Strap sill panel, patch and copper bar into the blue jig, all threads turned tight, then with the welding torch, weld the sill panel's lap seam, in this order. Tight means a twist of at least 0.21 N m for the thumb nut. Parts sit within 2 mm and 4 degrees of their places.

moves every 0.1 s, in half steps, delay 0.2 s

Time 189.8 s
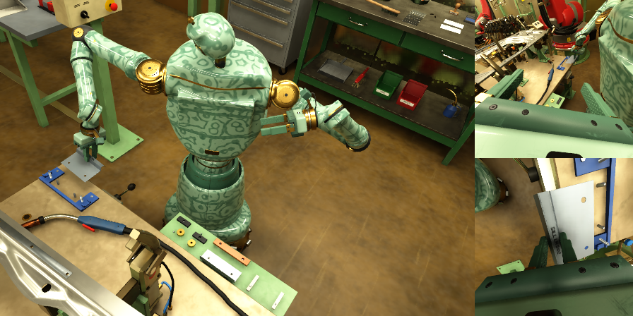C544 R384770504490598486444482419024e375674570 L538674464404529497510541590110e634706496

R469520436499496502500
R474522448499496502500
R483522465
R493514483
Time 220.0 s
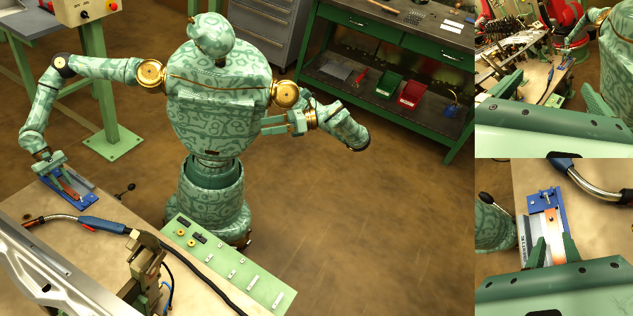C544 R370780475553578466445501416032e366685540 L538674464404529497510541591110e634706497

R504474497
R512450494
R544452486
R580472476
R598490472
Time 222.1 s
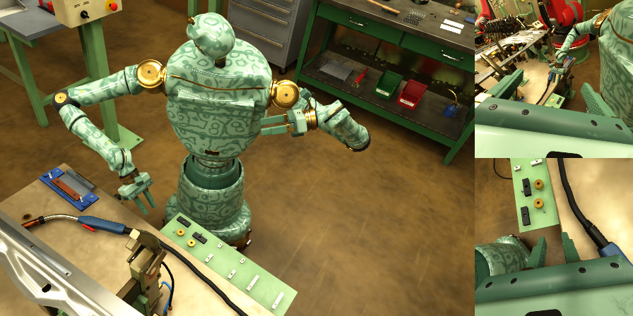C544 R460772449550580467444500417030e376710505 L538674463404529497510541591110e634706496

R603500470e571540421
R603500470e577532422
R601500469
R598508472
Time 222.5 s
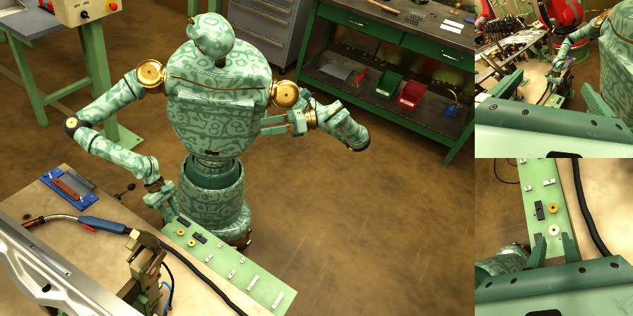C544 R482772442549580467444500417030e391719488 L538674463404529497510541591110e634706497

R585516476
R553534486499500502500
R522546495
R504536502500500500500
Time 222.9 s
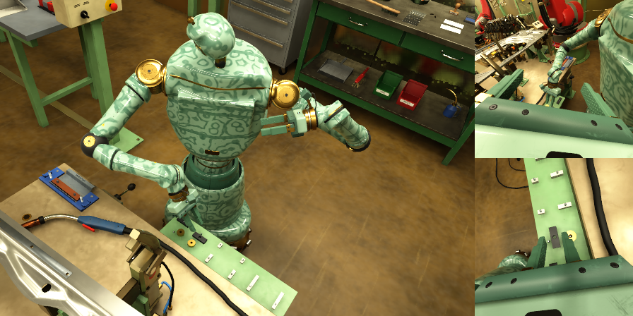C544 R502775437549581467444500417030e406726478 L538674463404529497510541591110e634706497

hold
hold
hold
R497516496
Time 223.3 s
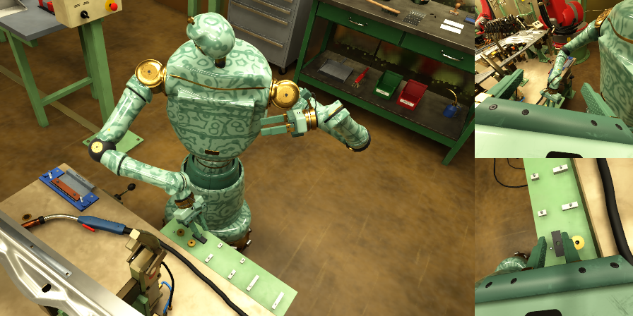C544 R503781436548581467443500418030e408728479 L538674463404529497510541591110e634706497

R496530494500498500500
R497534496
R500530500500498500500
R500518500
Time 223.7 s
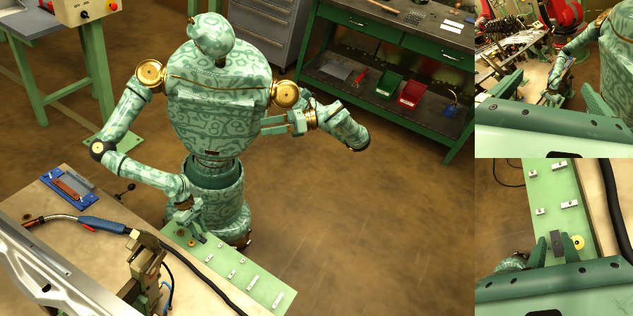C544 R503785435549581467444500417030e408730480 L538674463404529497510541591110e634706497

hold
hold
hold
R499500502500500500470
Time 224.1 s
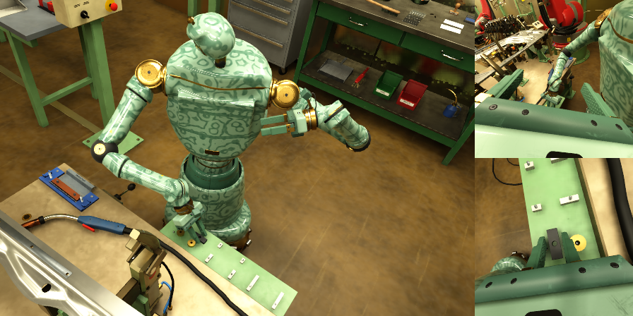C544 R503788435549581467445500417030e409731481 L538674463404529497510541591110e634706497

hold
hold
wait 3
R502466501
R498432499
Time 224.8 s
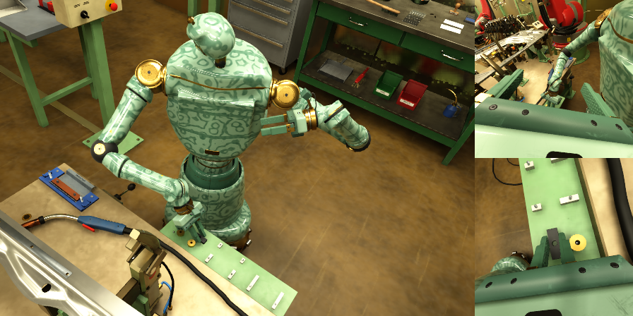C544 R503788435549581467445500417020e409731481 L538674463404529497510541591110e634706497

R482410496e472450480
R461410493e456442490
R429436486e440450513
R401466484e427460536
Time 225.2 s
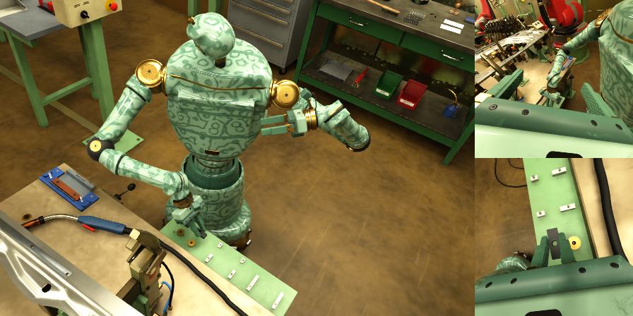C544 R500774435549581467445500417020e403722478 L538674463404529497510541591110e634706497

R388488484e425466550
R384494487e429466555
R385498498e433466561
R387498510e439466566
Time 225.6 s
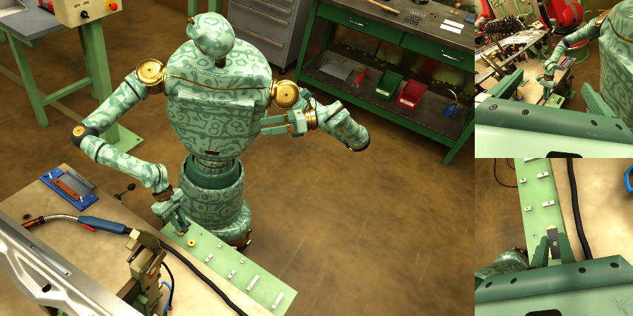C544 R479768431549581467445500417020e388714488 L538674463404529497510541591110e634706497

R389498520e443462572
R390498530
R394500540
R396500546
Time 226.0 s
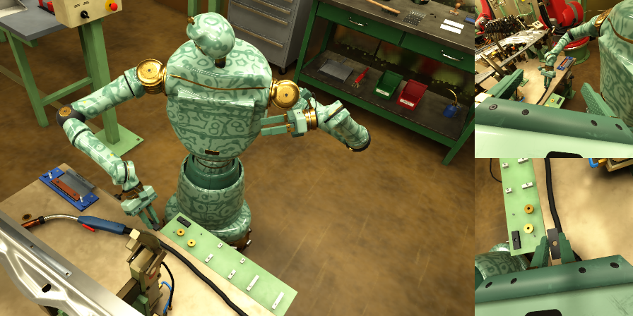C544 R455768434549581467445499417020e375706503 L538674463404529497510541591110e634706497

R397498548
R395498547
R397498548
R394498549503500499500
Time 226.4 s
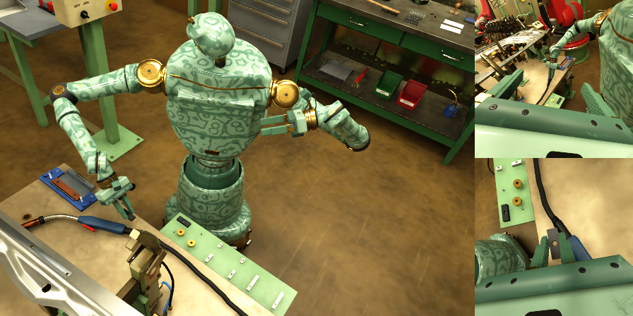C544 R433768443549581467445499417020e368697521 L538674463404529497510541591110e634706497

R397498548
R397498548500498500500
R397500548
R400502547
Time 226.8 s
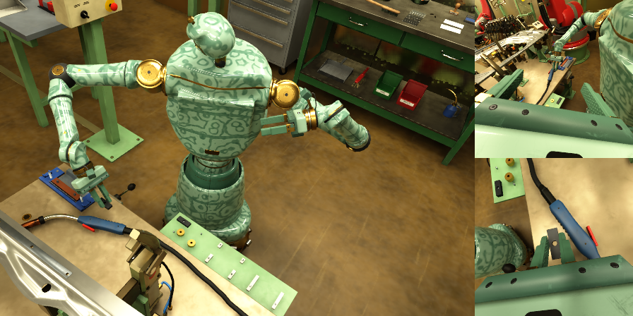C544 R408768454549581467445500417020e366687534 L538674463404529497510541591110e634706497

R423514536
R449524524
R476520513
hold
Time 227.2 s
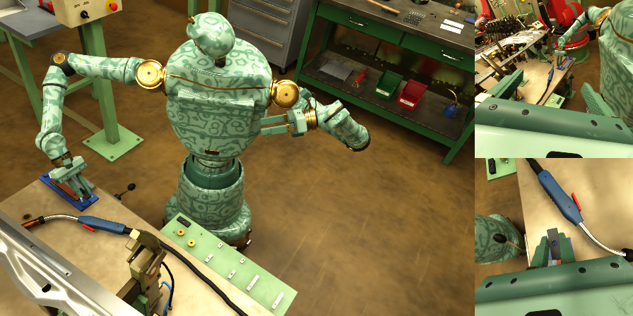C544 R392770461549580467445500417020e366683539 L538674464404529497510541591110e634706497

hold
R500498500
R500500500
R500504500
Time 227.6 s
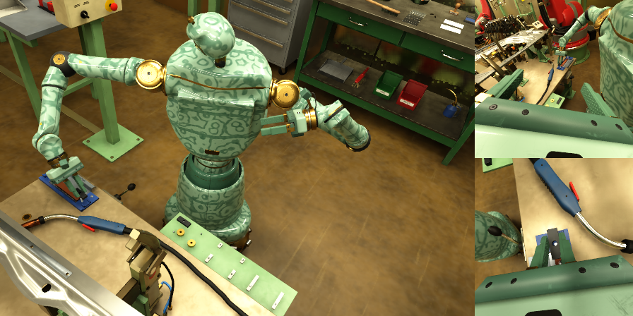C544 R390772462549581467445500417020e366683539 L538674463404529497510541591110e634706497

R500508500
R500508500502502501500
R500508500
R501508503
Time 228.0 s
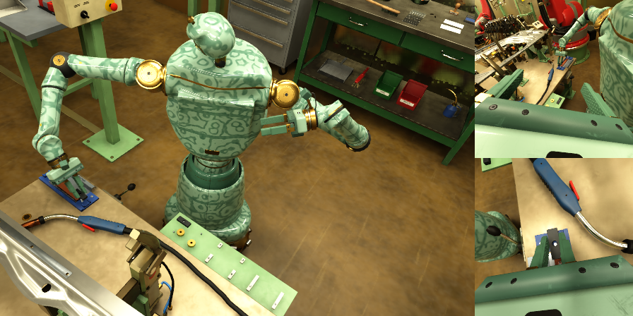C544 R390774462549581468445500417020e366684538 L538674463404529497510541591110e634706497

R499510502
R500510500
R500510500
R502510501
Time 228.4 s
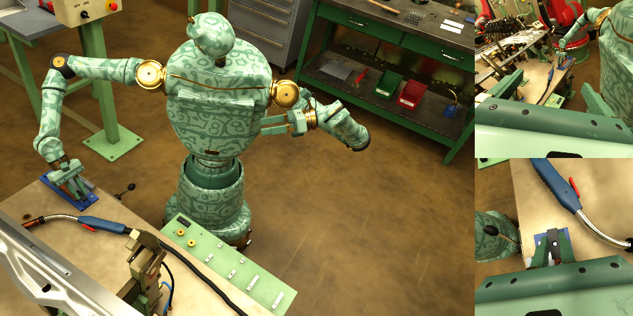C544 R390776462549581468444500417020e366685537 L538674463404529497510541591110e634706497

R502510501
R500508500
R500508500
R500508500
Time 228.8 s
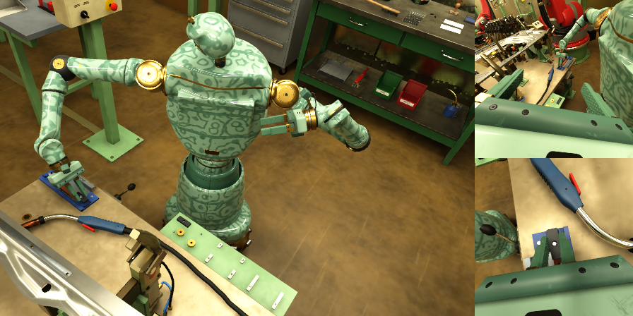C544 R390778462549581468444500417020e366686536 L538674463404529497510541591110e634706497

R500508500
R500510500
R502508501
R502504501
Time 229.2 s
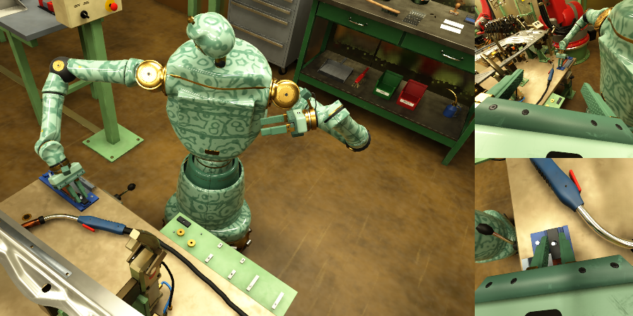C544 R390781462549581468444500417020e366687535 L538674463404529497510541591110e634706497

hold
R500500500
hold
R500500500500500500510
R500500500500500500509
hold
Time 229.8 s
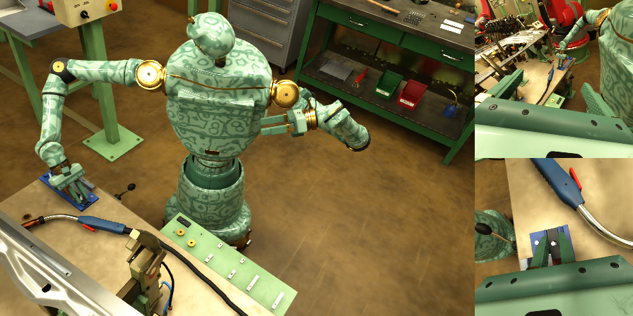C544 R390781462549581467444500417022e366688535 L538674463404529497510541591110e634706497

hold
hold
hold
R504470500
R516442499
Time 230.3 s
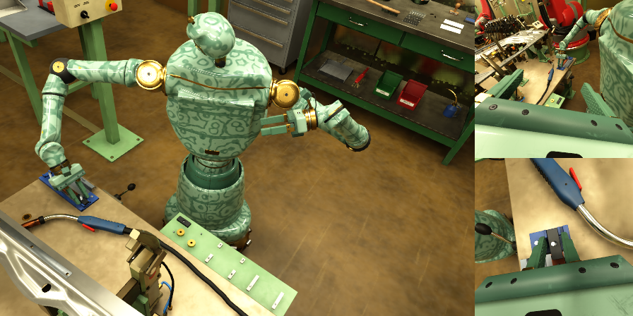C544 R390781462549581468444500417029e366688535 L538674463404529497510541591110e634706497

R553448492
R589474485
R607492480
R609498481498500499500
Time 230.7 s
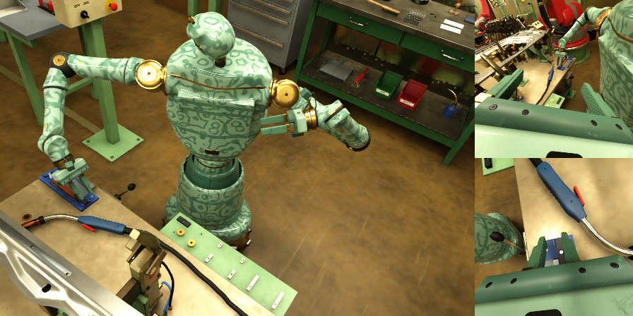C544 R400772460549581468444500417029e366684537 L538674464404529497510541591110e634706497

R611500482
R611500482
R611502480500502500500
R611502480e511546441
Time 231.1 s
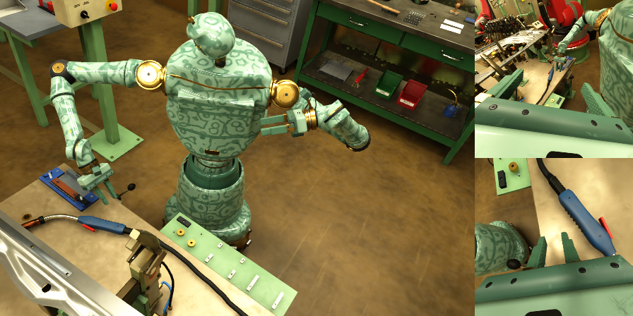C544 R427772456549581467444500417029e366691531 L538674463404529497510541591110e634706497

R611502482
R610500484498502499500
R613502487
R610500488
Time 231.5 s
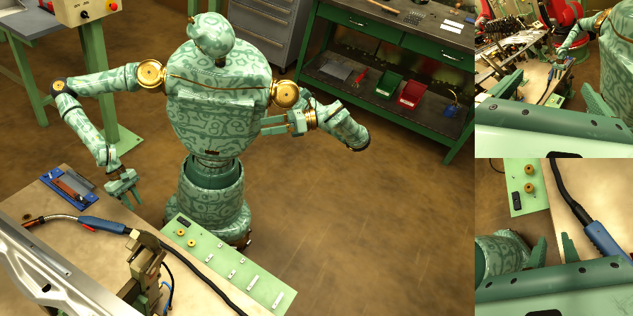C544 R448772453549581467444500417029e370702517 L538674463404529497510541591110e634706497

R611500491
R610502497500502500500e556560425
R606508506e562556432
R597514511
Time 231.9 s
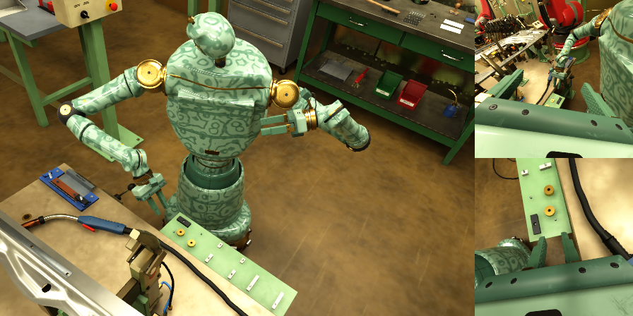C544 R471773451549581467443500418029e380716502 L538674463404529497510541591110e634706497

R564532511
R528546507
R507534503
R501514503
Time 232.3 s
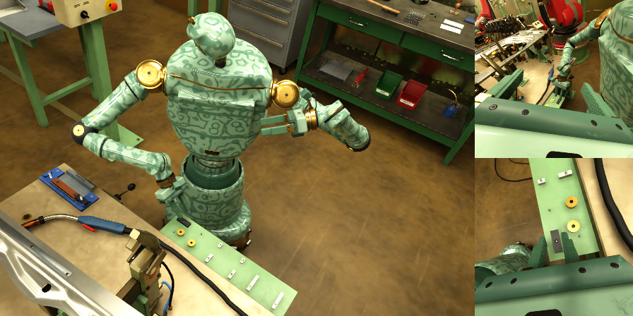C544 R485779453548581467443501418029e390726495 L538674463404529497510541591110e634706497

hold
hold
R497514496499498502500
R498530495499496502500
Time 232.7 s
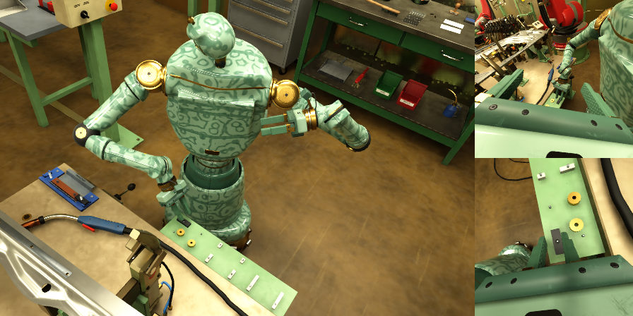C544 R486781453548581467443500418029e390727495 L538674463404529497510541591110e634706497

R500534496500496500500
R500530500
R500516500
R500504500
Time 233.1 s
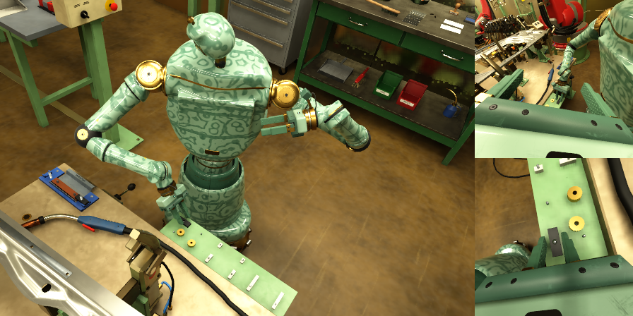C544 R486787452549581468444500417029e391729496 L538674463404529497510541591110e634706497

hold
hold
R499498502500500500471
hold
hold
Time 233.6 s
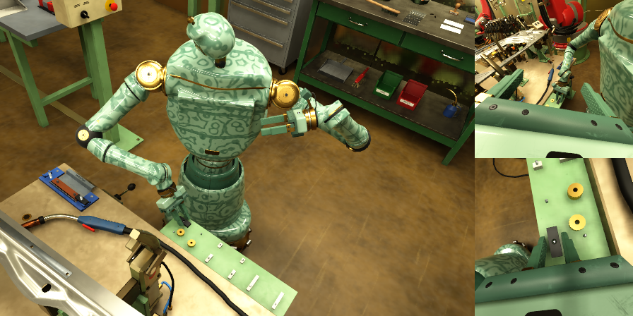C544 R486788452549581467444500417024e391729496 L538674463404529497510541591110e634706497

hold
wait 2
R500466500
R499432497
R490412484e480452477
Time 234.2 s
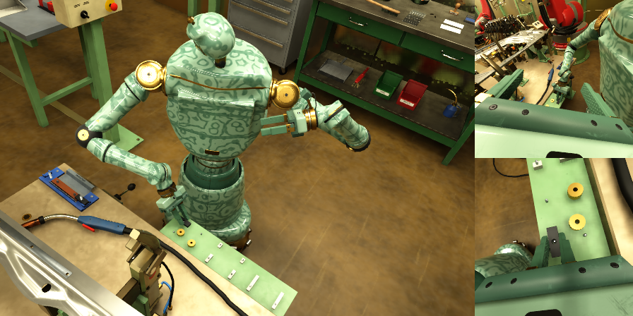C544 R485783452549581467444500417020e391728496 L538674463404529497510541591110e634706497

R474412467e475442479
R453440444e473448491
R434472426e474458503
R417490427e470462517
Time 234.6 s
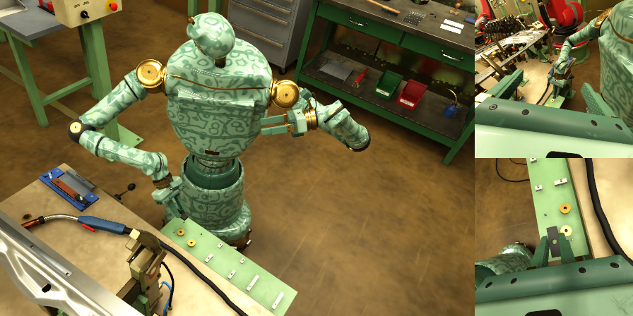C544 R478769444549581468445500416020e386718493 L538674463404529497510541591110e634706497

R404494445e464464529
R395496478498502499500e457462548
R388496506
R391498532500500500500
